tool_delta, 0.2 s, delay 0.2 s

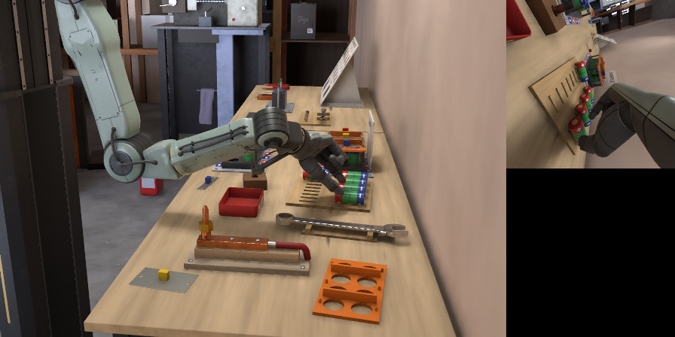R 204 453 1299, 67 74 -3, 21 -16 96, 24, tips 20 26 149, 20 86 150, 8 53 89, -13 48 79. Base. Camera 513, 0 31 95, 100 0 0

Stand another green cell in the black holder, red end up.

R511498511498501499501t500500500m500500500r500500500 B500500500
